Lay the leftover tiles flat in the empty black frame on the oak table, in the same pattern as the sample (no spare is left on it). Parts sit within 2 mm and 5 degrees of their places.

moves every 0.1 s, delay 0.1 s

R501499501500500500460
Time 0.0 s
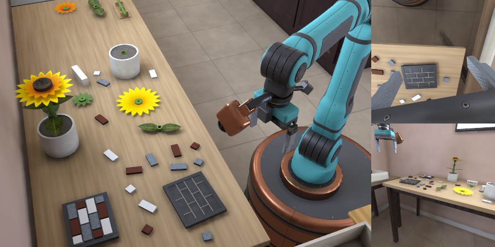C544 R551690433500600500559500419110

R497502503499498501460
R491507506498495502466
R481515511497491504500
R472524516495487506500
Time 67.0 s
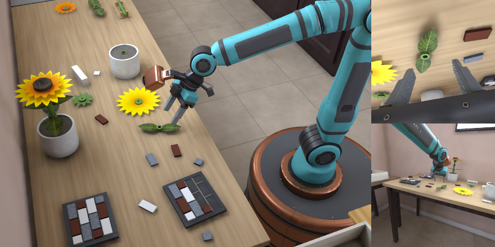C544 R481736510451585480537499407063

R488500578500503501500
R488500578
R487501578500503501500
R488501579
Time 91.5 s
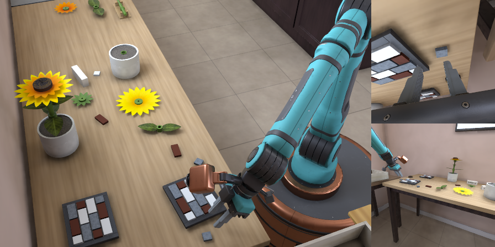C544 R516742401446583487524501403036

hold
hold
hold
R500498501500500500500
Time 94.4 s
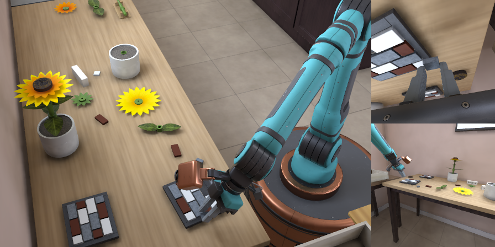C544 R508740412447583484529500404024

R494497576500490501500
R494501571500490501500
R495503563500491501500
R496508550500493500500
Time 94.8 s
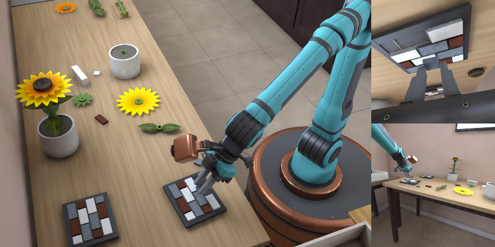C544 R506739434449583478539500408024

R498513536500495500500
R499515522
R500514512
R500509505
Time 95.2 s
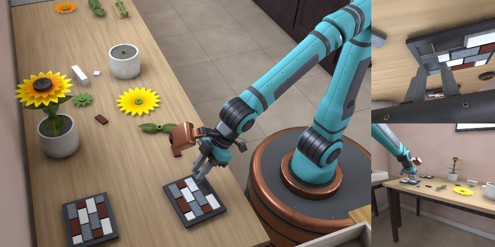C544 R505743445450583475544500410024

hold
hold
hold
hold
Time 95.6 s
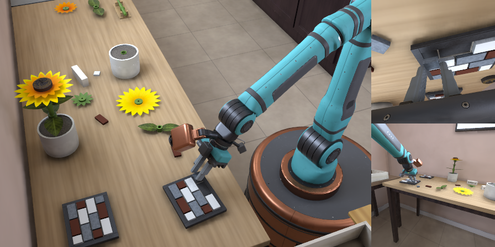C544 R504745446450583476544500410024

R501503501
R501507501
R501508501
R500507500
R500505500
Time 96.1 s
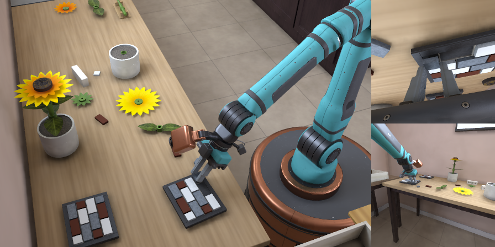C544 R504748446450583476544500410024

R500504500
hold
hold
hold
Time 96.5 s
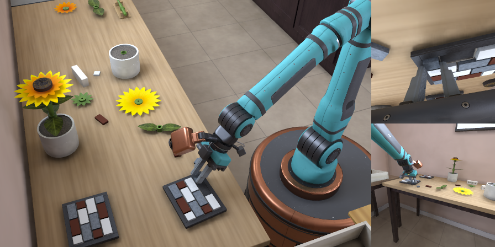C544 R504749446450583476544500410024

hold
R501499500500499500508
hold
hold
hold
